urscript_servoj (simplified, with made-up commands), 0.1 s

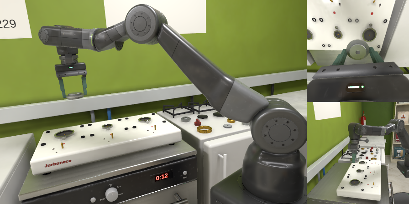R joints -34 57 24 -3 97 42, 690 328 1087, 5 -2 -100, 15 99 -1, 71. Torso joints 444. Base. Camera -159 528 1215, 80 -56 -23, -58 -81 -7
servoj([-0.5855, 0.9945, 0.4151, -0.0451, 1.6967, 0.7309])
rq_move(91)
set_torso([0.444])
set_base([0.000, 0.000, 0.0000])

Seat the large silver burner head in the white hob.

servoj([-0.6269, 1.1360, 0.2493, -0.0400, 1.7239, 0.7336])
rq_move(114)
